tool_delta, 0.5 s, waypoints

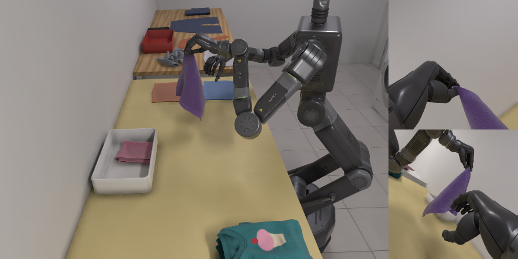R 82 626 1492, -36 71 -61, -37 -71 -60, 55, tips 15 12 124, 21 81 125, 4 82 125, -13 82 122, -28 85 109. L -35 436 1316, -77 58 26, 54 82 -19, 0, tips 16 -41 125, 21 -55 127, 4 -44 124, -13 -47 122, -27 -49 109. Base. Camera 823, -1 53 85, 100 3 0

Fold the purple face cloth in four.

R493501505506502528501t500499500i500500500m500500500r500500500l500500500 L494506490495512509500t505461478i498527487m502508495r500500500l499500500 B500500500
